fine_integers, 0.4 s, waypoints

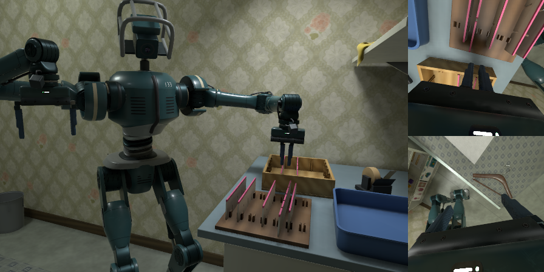R 307 -370 1049, 0 0 -100, 0 -100 0, 110. L 478 356 917, -1 0 -100, -78 -63 1, 13. Base. Camera 1161 -403 1180, -84 51 -18, 52 86 2
30702,-36958,104850,31405,0,7,11000,47776,35596,91685,28299,-13573,-125,1285,0,0,0

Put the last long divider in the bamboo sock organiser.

30707,-36977,104852,31413,-1,3,11000,59298,23640,91699,28105,-13965,-46,1284,-8,7,1
